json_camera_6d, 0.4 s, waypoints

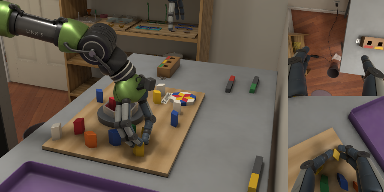R -10 98 803, 18 98 -10, -72 6 -70, 12, tips 0 -15 145, 12 13 146, -12 15 147. L 130 -306 1438, 9 88 47, -34 47 -82, 126, tips 0 75 145, 12 -74 147, -12 -74 147. Camera 491, 0 -90 -43
{"right": {"position": [-0.010, 0.098, 0.803], "rotation": [0.674, -0.197, -0.712, -0.716, 0.065, -0.695], "gripper": 0.012, "thumb": [0.000, -0.015, 0.145], "index": [0.012, 0.013, 0.146], "middle": [-0.012, 0.015, 0.147]}, "left": {"position": [0.130, -0.306, 1.438], "rotation": [0.937, 0.083, -0.340, -0.338, 0.471, -0.815], "gripper": 0.126, "thumb": [0.000, 0.075, 0.145], "index": [0.012, -0.074, 0.147], "middle": [-0.012, -0.074, 0.147]}}

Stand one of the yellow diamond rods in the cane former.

{"right": {"position": [-0.010, 0.080, 0.794], "rotation": [0.674, -0.197, -0.712, -0.716, 0.065, -0.695], "gripper": 0.007, "thumb": [0.000, -0.012, 0.144], "index": [0.012, 0.011, 0.146], "middle": [-0.012, 0.012, 0.146]}, "left": {"position": [0.130, -0.306, 1.437], "rotation": [0.937, 0.082, -0.341, -0.338, 0.472, -0.815], "gripper": 0.126, "thumb": [0.000, 0.075, 0.145], "index": [0.012, -0.074, 0.147], "middle": [-0.012, -0.074, 0.147]}}
